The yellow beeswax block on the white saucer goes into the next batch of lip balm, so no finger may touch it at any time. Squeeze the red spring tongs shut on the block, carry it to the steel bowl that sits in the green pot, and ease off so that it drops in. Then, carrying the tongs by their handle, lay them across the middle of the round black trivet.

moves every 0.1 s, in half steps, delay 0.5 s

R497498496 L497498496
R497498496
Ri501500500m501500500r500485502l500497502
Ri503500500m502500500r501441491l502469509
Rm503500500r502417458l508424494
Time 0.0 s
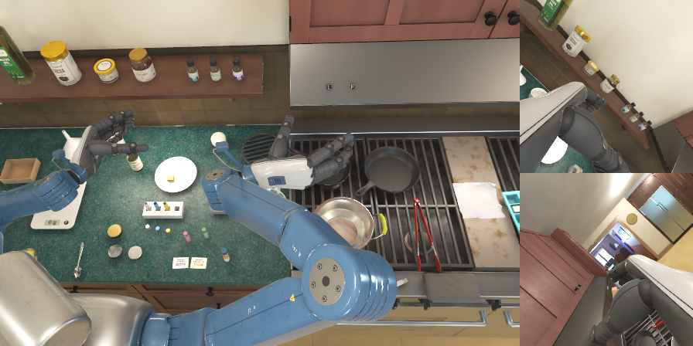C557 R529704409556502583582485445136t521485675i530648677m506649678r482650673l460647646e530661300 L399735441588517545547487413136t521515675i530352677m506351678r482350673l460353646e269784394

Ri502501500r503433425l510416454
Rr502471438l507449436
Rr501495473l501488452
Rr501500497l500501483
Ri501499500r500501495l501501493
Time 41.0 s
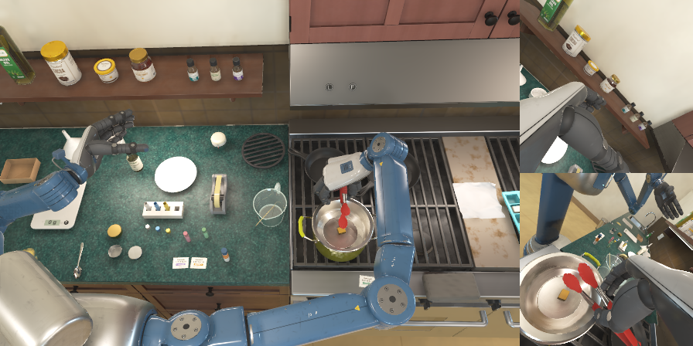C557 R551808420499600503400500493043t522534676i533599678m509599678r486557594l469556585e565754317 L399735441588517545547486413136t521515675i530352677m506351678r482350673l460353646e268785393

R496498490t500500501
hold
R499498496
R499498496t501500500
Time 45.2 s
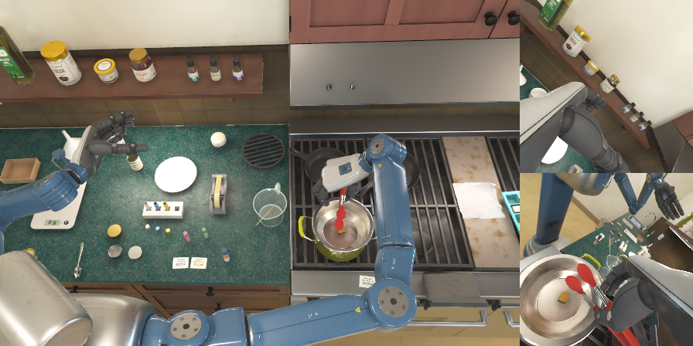C557 R550808419499600503400500493043t521534677i533599678m509599678r486557594l469556585e565754316 L399735441588517545547486413136t521515675i530352677m506351678r482350673l460353646e268785393

Rt501511498i500496499m500496499r500500496l501501496
Rt500509498i500497499m500497499r500500496
R498496498t500508498i500497499m500498499r500500496l501501496
R500496498t500505499m500499499r500500496l501501497
Rr500501496l501501497
Rm500499500r500501496l500501497
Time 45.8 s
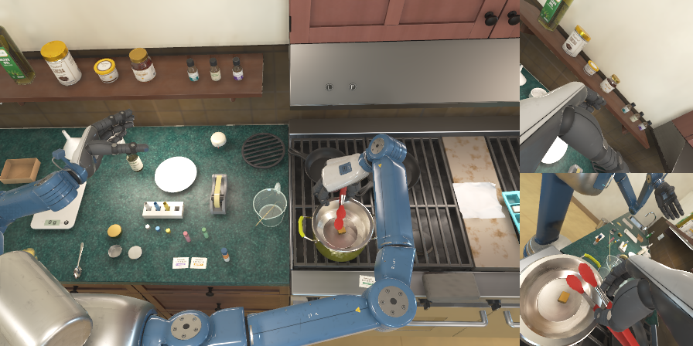C557 R550808419499600503400500493039t522537677i533597678m509596677r486557592l470556583e565754316 L399735441588517545547486413136t521515675i530352677m506351678r482350673l460353646e268785393

Rr500501496l500500497
Rr500501496l500501497
Rr499501497l500501497
Rr499501497
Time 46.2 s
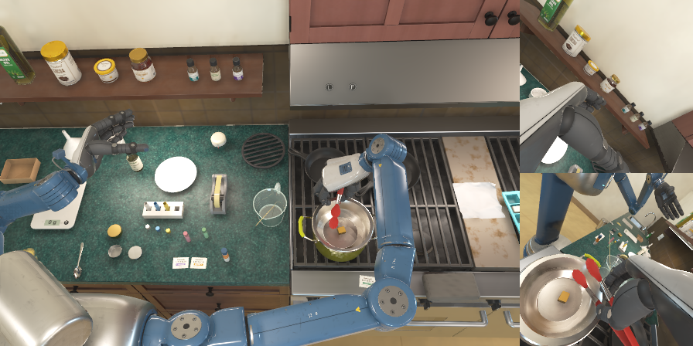C557 R550808419499600503400499493026t522546675i533593677m509593676r486557587l470557578e565754316 L399735441588517545547486413136t521515675i530352677m506351678r482350673l460353646e268785393

Rr499502498l500501498
hold
Rt500498500i500501500m500502500r500502499l500500499
Rt500500499i499500500m500501500
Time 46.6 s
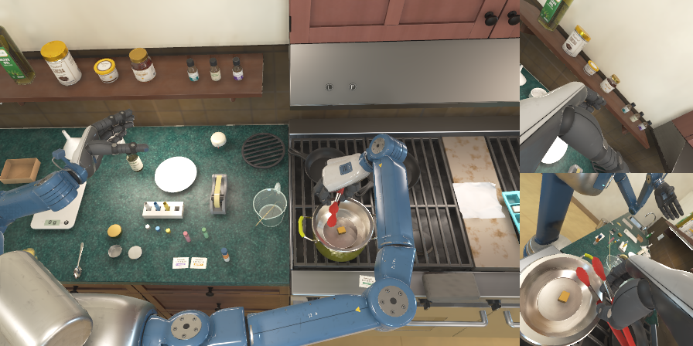C557 R551808419499600503400499493025t522546675i533593677m509593676r486559582l470559574e565754316 L399735441588517545547486413136t521515675i530352677m506351678r482350673l460353646e268785393

Rt500505499i500496500m500496500
Ri500495500
hold
hold
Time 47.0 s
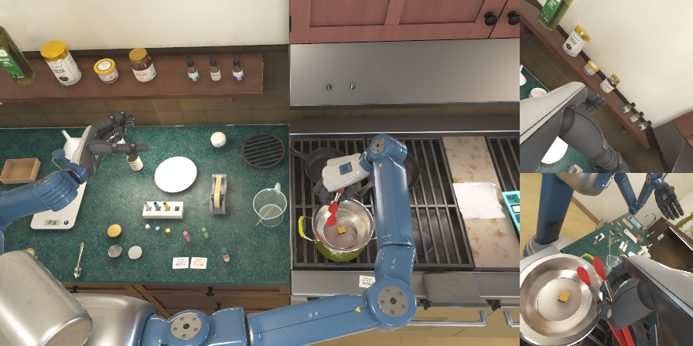C557 R550808419499600503400499493025t522547675i533593677m509593676r485560580l469560572e565754316 L399735441588517545547486413136t521515675i530352677m506351678r482350673l460353646e268785393

Rt500500501i500501500m500501500
Ri500501500
Rt500501500
Rt500505499i500496500m500496500
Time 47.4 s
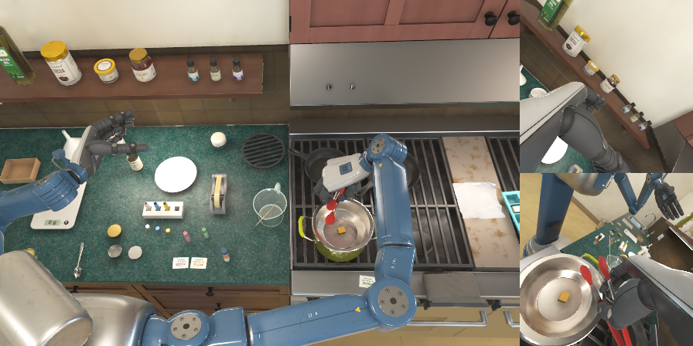C557 R551808419499600503400500493019t522549674i533590677m509589676r486561579l468560572e565754316 L399735441588517545547486413136t521515675i530352677m506351678r482350673l460353646e268785393

hold
hold
hold
hold
